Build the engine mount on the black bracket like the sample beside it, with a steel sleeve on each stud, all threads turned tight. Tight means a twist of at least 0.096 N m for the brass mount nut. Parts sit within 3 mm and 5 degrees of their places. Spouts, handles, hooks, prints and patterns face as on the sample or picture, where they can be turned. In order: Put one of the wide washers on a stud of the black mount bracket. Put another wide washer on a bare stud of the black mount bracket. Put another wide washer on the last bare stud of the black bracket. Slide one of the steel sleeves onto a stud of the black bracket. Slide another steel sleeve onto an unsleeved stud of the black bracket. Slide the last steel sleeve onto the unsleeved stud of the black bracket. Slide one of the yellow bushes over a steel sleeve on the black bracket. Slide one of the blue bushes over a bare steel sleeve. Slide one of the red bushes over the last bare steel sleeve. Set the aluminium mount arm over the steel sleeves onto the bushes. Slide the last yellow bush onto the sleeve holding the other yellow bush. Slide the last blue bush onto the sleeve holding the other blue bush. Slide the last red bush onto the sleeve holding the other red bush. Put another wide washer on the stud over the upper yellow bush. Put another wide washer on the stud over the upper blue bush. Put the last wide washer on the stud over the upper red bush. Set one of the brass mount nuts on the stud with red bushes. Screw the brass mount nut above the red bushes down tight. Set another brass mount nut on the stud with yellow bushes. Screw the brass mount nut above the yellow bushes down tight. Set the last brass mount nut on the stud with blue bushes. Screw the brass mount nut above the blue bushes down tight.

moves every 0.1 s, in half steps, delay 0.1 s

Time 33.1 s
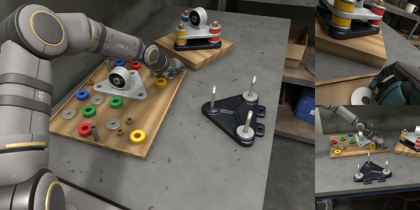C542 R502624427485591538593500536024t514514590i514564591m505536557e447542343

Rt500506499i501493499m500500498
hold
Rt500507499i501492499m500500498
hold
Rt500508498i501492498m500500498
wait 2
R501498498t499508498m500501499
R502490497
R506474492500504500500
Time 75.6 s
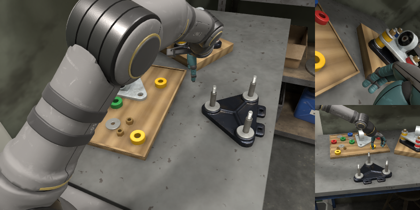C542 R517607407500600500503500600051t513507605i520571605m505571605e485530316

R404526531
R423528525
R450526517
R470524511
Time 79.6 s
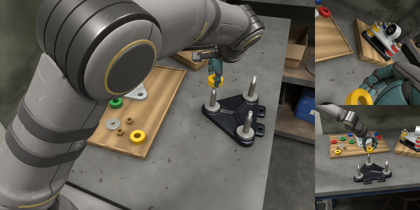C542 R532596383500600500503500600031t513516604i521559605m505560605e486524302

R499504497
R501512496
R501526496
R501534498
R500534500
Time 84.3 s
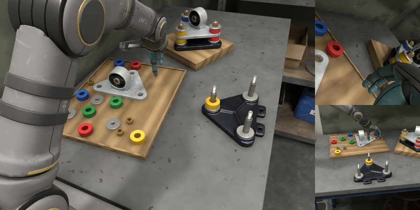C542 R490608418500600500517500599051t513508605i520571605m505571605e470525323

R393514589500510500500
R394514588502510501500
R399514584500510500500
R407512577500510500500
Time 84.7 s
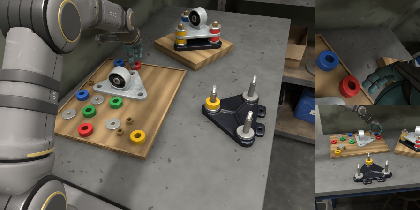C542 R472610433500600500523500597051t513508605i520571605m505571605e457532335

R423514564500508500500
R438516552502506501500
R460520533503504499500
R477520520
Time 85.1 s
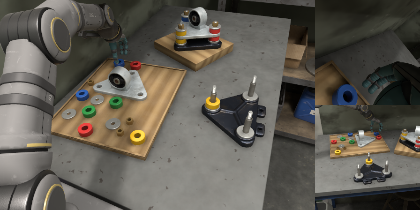C542 R458613445500600499527501596051t513508605i520571605m505571605e448543343

hold
R499506502
hold
hold
hold
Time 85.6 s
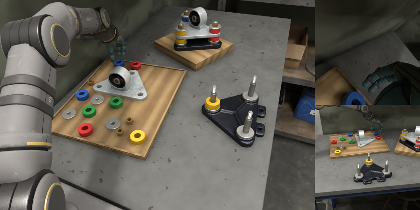C542 R456615446500600500528500596051t513508605i520571605m505571605e446547345

hold
hold
R503498499
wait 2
R501512498t500505500i500495500m500495500
R501524498
R501526498t500505500i500495500m500495500
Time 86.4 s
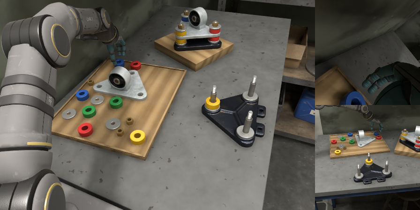C542 R456616446500600500528500596047t513509605i520569605m505569605e446547345

R503516499t500504500i500495500m500495500
Rt500504500i500495500m500495500
Rt500504500i500495500m500495500
Rt500504500i500495500m500495500
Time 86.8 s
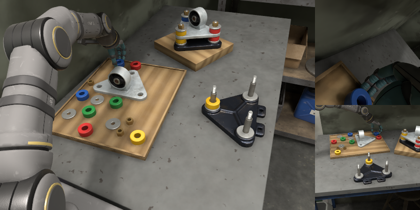C542 R456619446500600500528500596036t513514605i520563605m505563605e446548346

Rt500499500i499500500m500498500
Rt501513498i499494499m500495499
Rt502526493i498488497m500490496
Rt503536487i498483495m500485494
Ri498482495
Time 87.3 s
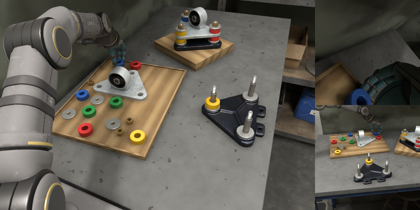C542 R456619446500600500528500596033t513516605i520561605m505561605e446548346

R501490498t503534487i498480494m499483493
R504482498499502502500t503531489i498482495m499484494
R514468493499504502500t502524493i499485497m500487496
R529462486500506500500
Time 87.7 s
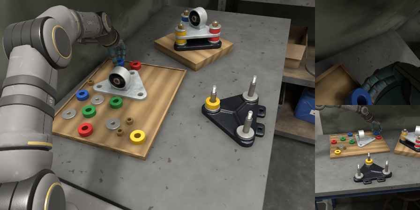C542 R456618446500600500528500596031t512517604i520561605m504560605e446547345

R554462471500510500500t502525492
R576468460500516500500t503526492i498485496
R598474448500520500500
R609476443500524500500t503527492i497484496m499486495
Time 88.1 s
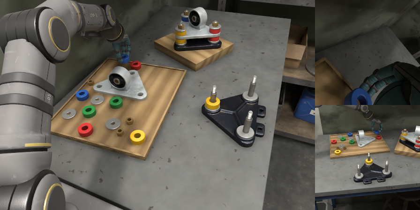C542 R464612442500600500534500594032t512517604i521561606m506561605e448542342

R615478441500524500500t503528491
R617478439500524500500t503529491m499485495
R617478439500524500500t503529490i498484495
R617476439500526500500t504530490i498483495m500485494
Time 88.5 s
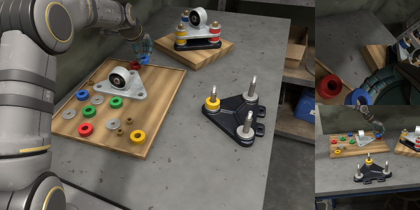C542 R483608433500600500546500589032t513517604i520561606m505560605e453534337

R617476439497526501500
R617476439497524501500t504531489i497483495m500485494
R617476439500524500500t503532489
R617478439500524500500t503533488i497482495m500484494
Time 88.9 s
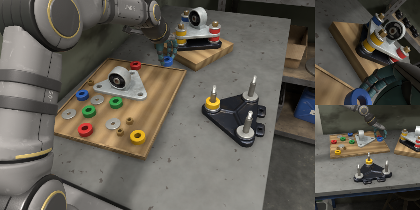C542 R503604422500600500559500580031t513517604i521561605m505560605e459530333

R617478439500526500500
R615478441498524499500t503534487
R615478441498524499500i497481494
R615476441501524498500
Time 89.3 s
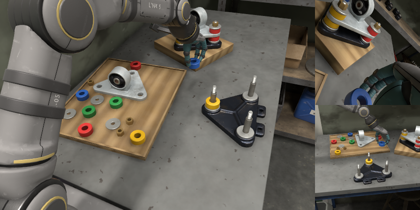C542 R524600412499600500571500571031t513517604i521561606m505560605e465529330

R617476439500526500500
R615476441501524498500
R609480443500522500500
R598482448500520500500
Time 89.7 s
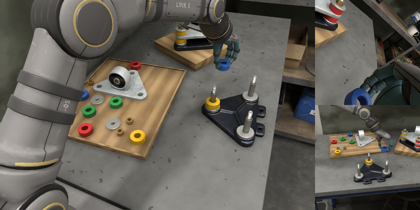C542 R544596401500600500580500559031t513517604i520561606m505560605e472531328

R581488456500518500500
R564496466500514500500
R543506479500510500500
R528512488
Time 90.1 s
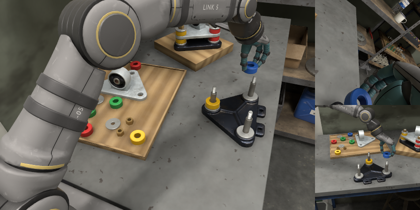C542 R559594393499600500587501550031t513517604i520561606m505560605e479535327

hold
hold
hold
R500500500
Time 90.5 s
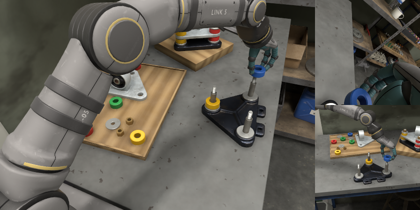C542 R563596392500600500588500548031t513517604i520561606m505560605e481536328

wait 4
R497500501
hold
hold
hold
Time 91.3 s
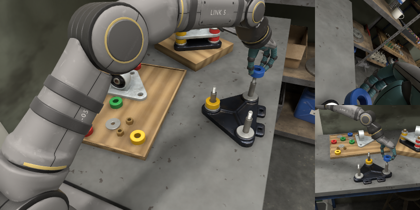C542 R562596392500600500588500548031t513517604i520561606m505560605e481536328

hold
R500504500
R497512501
R497526501
R498534499
R501536498
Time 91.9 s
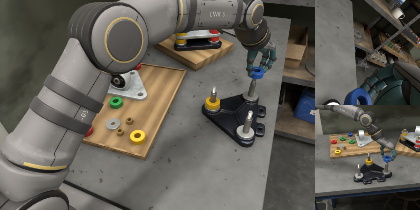C542 R562598392500600500588500548031t513517604i520561606m505560605e481536328

R500528500
R500520500
R500518500
R500522500
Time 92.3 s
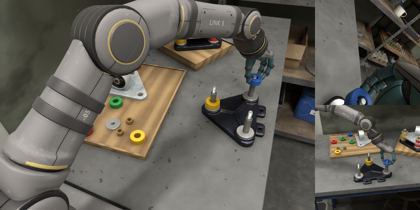C542 R562603392500600500588500548031t513517604i520561606m505560605e481538329

R500528500
R500534500
R500540500t502534487m500483493
R500544500
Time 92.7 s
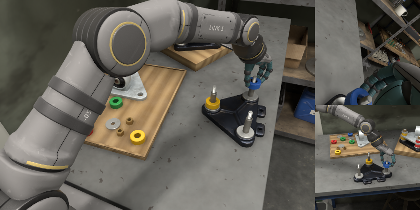C542 R562607392500600500588500548031t513517604i520561605m505560605e482539329

R500546500
R500542500
R501534498
R501524498
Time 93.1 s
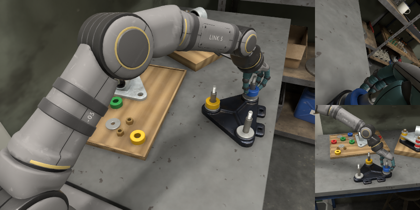C542 R562614392500600500588500548031t512517604i520560605m505560605e483541331

R501520498
R498516499
hold
hold
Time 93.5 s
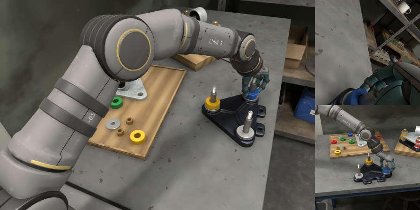C542 R562616392500600501588499548031t512516604i520560605m505560605e483542331

R500506500t503527492i498486496m500487496
R500500500500500500500t501510498i499495499m500496499
R500498500t500499500i500501500m500501500
Rt500499500i500501500
Rt500499500i500502500m500502500
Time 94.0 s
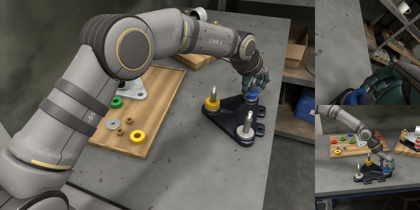C542 R562616392500600501588499548034t512515604i520561605m505561605e483541331

Rt500499500i500502500m500502500
Rt500495500i500505500m500506500
Rt501493500i500507500m500508500
Rt501496500i500505500m500506500
Rt501500500i500501500m500501500
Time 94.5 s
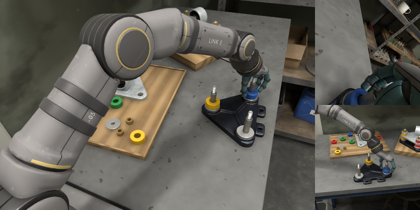C542 R562616392500600501588499548044t512510604i520566605m505567605e483541331

R500492500t501499500i500503500m500502500
R498484499
R497466498
R494448498500502500500t500499500
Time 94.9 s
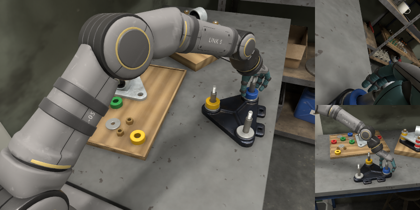C542 R562615392500600501588499548049t513508604i520570605m505570605e482541331

R488426497
R479410495500504500500
R450420488500510500500
R417444480500516500500
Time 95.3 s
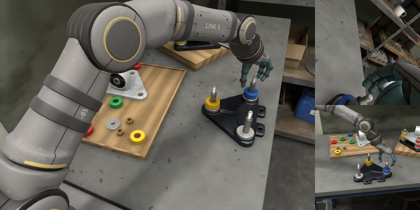C542 R560603391501600501588499547051t513508604i520571605m505571605e479536329

R386474476499522502500e395440487
R374492472499524502500
R370500470499526502500
R370504470499524502500
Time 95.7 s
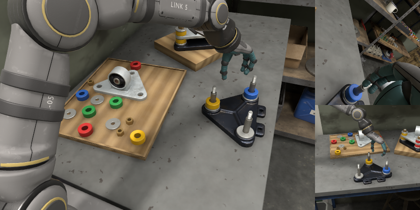C542 R543596388500600501593499537051t513508604i520571605m505571605e464525326

R369506469499524502500
R369512472499524502500
R369518472497526501500
R370522470497526501500
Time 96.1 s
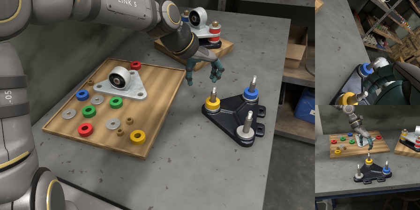C542 R521597382500600501597500523051t513508604i520571605m505571605e447519319

R370524470498526499500
R372526471500526500500
R372526471500524500500
R372526471499524502500
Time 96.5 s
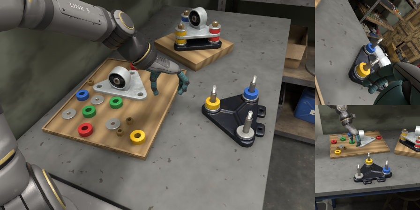C542 R498601377501600501600499508051t513508604i520571605m505571605e436517312

R372526471499524502500
R372526471497526501500
R373526469497526501500
R372524471499524502500
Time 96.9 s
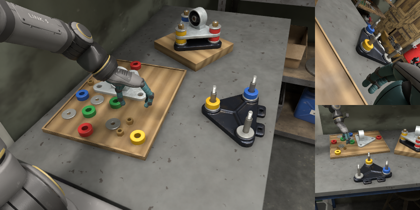C542 R476606372500600501600500493051t513508604i520571605m505571605e429517307

R378524473499522502500
R387522474499522502500
R405524479499518502500
R425524483499516502500
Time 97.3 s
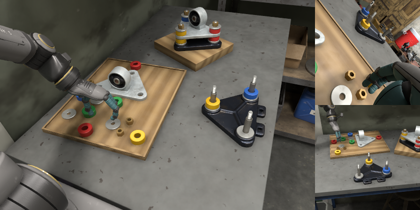C542 R454610367501600500598499479051t513508604i520571605m505571605e421519304

R452524489
R473522494499506502500
R489516498
hold
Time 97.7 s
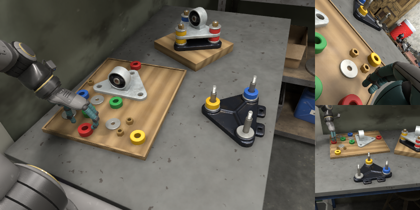C542 R443614364500600500596500472051t513508604i520571605m505571605e417522305

hold
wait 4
R504498501
hold
hold
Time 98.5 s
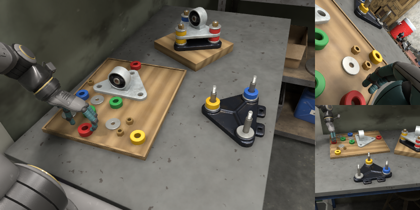C542 R443615364500600500596500472051t513508604i520571605m505571605e416522305

hold
R502514501t500502500i500498500m500498500
R502524501t500505500i500495500m500495500
R502526501
Rt500505500i500495500m500495500
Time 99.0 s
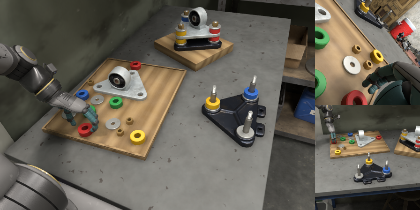C542 R443617364500600500596500472048t513509604i520570605m505569605e415523306

R503506499t500504500i500495500m500495500
Rt500504500i500495500m500495500
Rt500504500i500495500m501495500
Rt500501500i500494500m501498500
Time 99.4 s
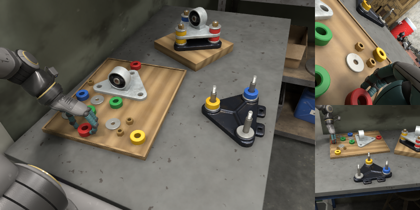C542 R443619364500600500596500472037t513514605i520563605m505563605e414524307

Rt500499500i500494500m500501500
Rt501513498i499494499m500494498
Rt502527493i498490497m499488496
R502498501t502528492i498490497
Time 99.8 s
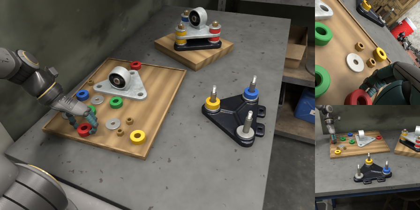C542 R443619364500600500596500472035t513513605i521560606m505562605e414524307

R503492499t502523494m500490497
R506482499t502524493i498488497m500489496
R516470498m500488496
R533462498t502525493
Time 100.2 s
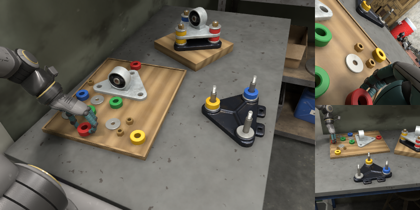C542 R443618364500600500596500472032t513516604i520560605m505561605e415524306

R561464496
R585470492t502526492i499487496
R608474491m500487495
R622476491t502527491i499486496e540482498
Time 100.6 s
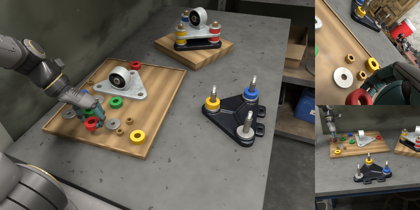C542 R451612363500600500596500472032t513516604i520560605m505561605e421520304

R629476491t502528491m499486495
R629476491t502531489i498485496m499485495
R630474490t503533488i497484495m499484494
R630474490501500498500
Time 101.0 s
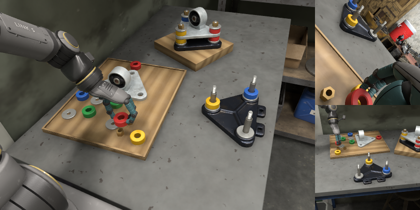C542 R473608362499600500596501472031t513517604i521560605m505561605e428517305

R632474491
R630474490
R630474490
R629474491
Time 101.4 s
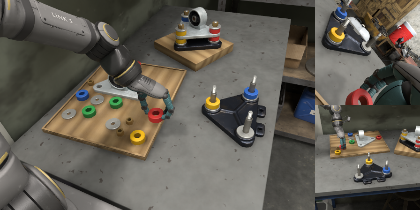C542 R495603360499600500596501471031t513517604i520560605m505561605e435516308

R629476491
R629476491
R630476490
R629476491
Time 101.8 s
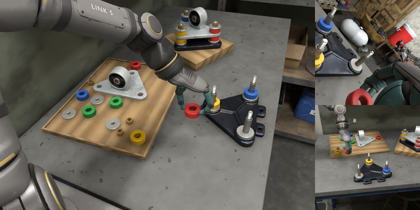C542 R518599359499600500596501472031t513517604i520560605m505561605e441517315

R622476491
R610480491
R592486493
R575496493
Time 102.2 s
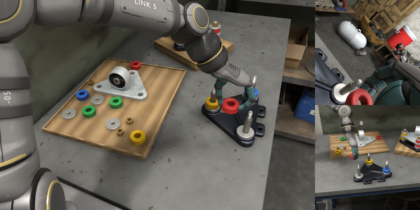C542 R539595357499600500596501472031t513517604i520560605m505561605e452521322

R550504498
R528512497
R513510499
hold
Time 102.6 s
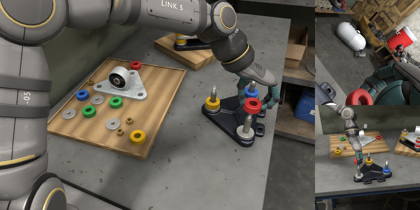C542 R550595356500600500596500472031t513517604i520560605m505561605e458524325

hold
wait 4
R498500499
hold
hold
